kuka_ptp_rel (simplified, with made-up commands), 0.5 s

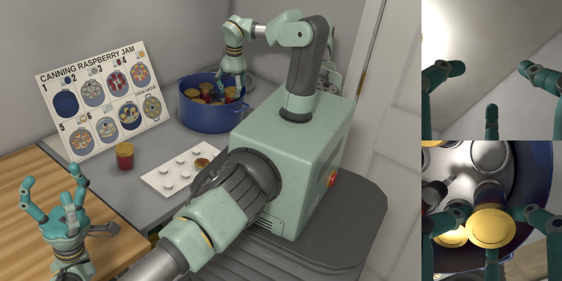R joints 105 73 -111 89 -119 104 -36, 438 -519 123, -5 -1 -100, -95 -32 5, 52, tips 0 -34 146, 28 16 146, -30 18 146. L joints 39 76 -75 122 -1 149 -27, 302 390 394, 0 0 100, 11 -99 0, 72, tips 0 43 147, 38 -22 147, -39 -22 147. Torso joints 381. Base. Camera -213 763 926, 40 -71 -58, -85 -53 6

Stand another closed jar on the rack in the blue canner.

R: PTP_REL {A1 -0.31, A2 -0.16, A3 0.07, A4 0.00, A5 0.11, A6 -0.32, A7 0.31}
R: GRIP(37.1)
L: PTP_REL {A1 0.04, A2 -0.03, A3 -0.03, A4 -0.03, A5 0.05, A6 -0.03, A7 0.04}
L: GRIP(71.9)
